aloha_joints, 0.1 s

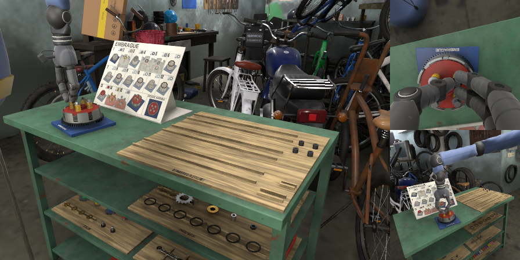R joints 81 4 -94 82 -84 -9 114, 734 180 113, 1 1 -100, 58 81 1, 0, tips 0 -12 176, 15 8 177, -15 9 177. Torso joints 784. Base. Camera -171 -511 403, 90 24 -37, 25 -97 0
[1.422, 0.063, -1.648, 1.440, -1.458, -0.148, 1.997, 0.00, 0.000, -0.012, 0.176, 0.015, 0.008, 0.177, -0.015, 0.009, 0.177, 0.784, 0.000, 0.000, 0.000]

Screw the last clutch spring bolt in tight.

[1.418, 0.060, -1.649, 1.439, -1.460, -0.153, 2.435, 0.00, 0.000, -0.006, 0.173, 0.015, 0.003, 0.176, -0.015, 0.004, 0.175, 0.784, 0.000, 0.000, 0.000]
